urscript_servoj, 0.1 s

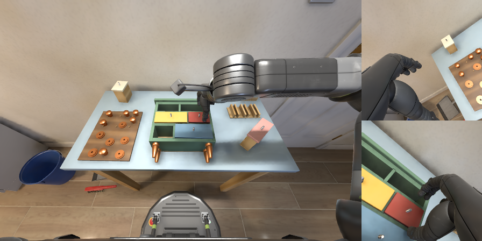R joints 111 36 -89 128 67 -91 90, 429 -78 141, 0 -2 -100, 100 3 0, 61, tips 15 8 125, 24 84 125, 7 84 125, -10 40 61, -22 40 55. L joints 37 110 16 107 112 -91 22, 328 420 367, 0 0 -100, -100 0 0, 96, tips 15 12 123, 21 -106 124, 4 -106 125, -13 -107 122, -28 -104 102. Torso joints 212. Base. Head 0 46. Camera 132 2 469, 60 0 -80, 0 -100 0
servoj([1.9320, 0.6230, -1.5588, 2.2286, 1.1669, -1.5890, 1.5663]) # right
rq_move(92) # right
set_thumb([0.015, 0.008, 0.125]) # right
set_index([0.024, 0.084, 0.125]) # right
set_middle([0.007, 0.084, 0.125]) # right
set_ring([-0.010, 0.040, 0.061]) # right
set_little([-0.022, 0.040, 0.055]) # right
servoj([0.6449, 1.9273, 0.2739, 1.8761, 1.9514, -1.5929, 0.3816]) # left
rq_move(0) # left
set_thumb([0.015, 0.012, 0.123]) # left
set_index([0.021, -0.106, 0.124]) # left
set_middle([0.004, -0.106, 0.125]) # left
set_ring([-0.013, -0.107, 0.122]) # left
set_little([-0.028, -0.104, 0.102]) # left
set_torso([0.212])
set_base([0.000, 0.000, 0.0000])
set_head([0.0010, 0.8004])

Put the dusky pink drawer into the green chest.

servoj([1.9304, 0.7973, -1.5211, 2.2986, 1.2007, -1.5038, 1.3813]) # right
rq_move(94) # right
set_ring([-0.010, 0.040, 0.063]) # right
set_little([-0.022, 0.040, 0.057]) # right
servoj([0.6435, 1.9292, 0.2753, 1.8773, 1.9526, -1.5918, 0.3831]) # left
set_base([0.000, 0.000, 0.0001])
